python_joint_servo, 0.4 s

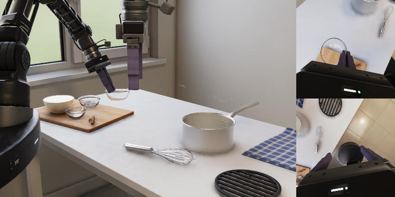R joints -46 26 -16 88 -10 77 35, 462 8 324, 0 0 -100, 0 -100 0, 110. L joints 87 16 16 97 23 53 -112, 306 622 146, 45 -16 -88, -39 -92 -3, 5. Torso joints 544. Camera 540 -910 525, -5 96 -26, 100 5 -1
right.servo_j([-0.808, 0.461, -0.272, 1.538, -0.180, 1.349, 0.608])
right.gripper.move(0.110)
left.servo_j([1.516, 0.287, 0.280, 1.685, 0.406, 0.917, -1.954])
left.gripper.move(0.005)
torso.move(0.544)

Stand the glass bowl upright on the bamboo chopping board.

left.servo_j([1.646, 0.300, 0.279, 1.783, 0.497, 0.702, -2.329])
left.gripper.move(0.000)
